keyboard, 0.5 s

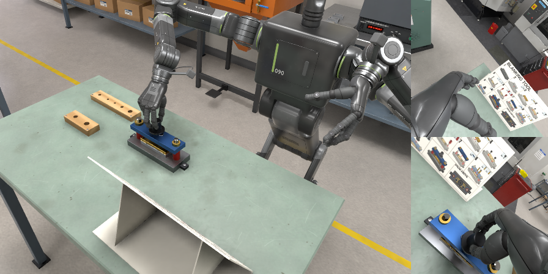R -136 678 901, 0 100 0, -43 0 -90, 24, tips 16 26 124, 24 64 126, 7 66 125, -11 43 56, -22 42 51. L 292 447 636, -88 47 -4, -25 -40 88, 96, tips 15 12 123, 21 -106 124, 4 -106 125, -13 -107 122, -28 -104 102. Base. Camera 816, 3 63 77, 100 -5 0

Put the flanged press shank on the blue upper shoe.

R> a1 s1 e53 x15
